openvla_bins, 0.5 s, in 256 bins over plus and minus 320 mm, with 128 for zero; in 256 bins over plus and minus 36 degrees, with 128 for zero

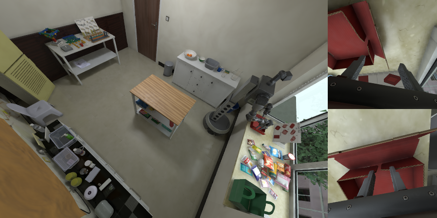R 1578 322 1826, -11 55 83, -81 -53 24, 36. L 1752 114 1900, 16 78 60, 87 -40 29, 80. Base. Camera 2180, 12 -54 -83

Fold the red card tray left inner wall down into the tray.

128 128 128 128 128 128 91 140 123 161 150 57 84 185 128 128 128
